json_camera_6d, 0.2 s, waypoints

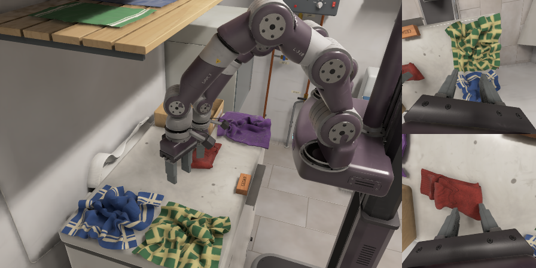R -7 60 1258, -3 74 67, 13 66 -74, 46. L -60 107 920, -2 83 55, -61 43 -67, 50. Base. Camera 812, 2 -84 -54
{"right": {"position": [-0.007, 0.060, 1.258], "rotation": [0.991, -0.060, 0.119, 0.129, 0.665, -0.736], "gripper": 0.046}, "left": {"position": [-0.060, 0.107, 0.920], "rotation": [0.795, 0.348, -0.497, -0.606, 0.428, -0.670], "gripper": 0.050}, "base": [0.000, 0.000, 0.000]}

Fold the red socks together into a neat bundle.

{"right": {"position": [-0.014, 0.086, 1.254], "rotation": [0.990, -0.065, 0.126, 0.137, 0.674, -0.726], "gripper": 0.046}, "left": {"position": [-0.065, 0.114, 0.896], "rotation": [0.768, 0.364, -0.527, -0.640, 0.407, -0.652], "gripper": 0.050}, "base": [0.000, 0.000, 0.000]}
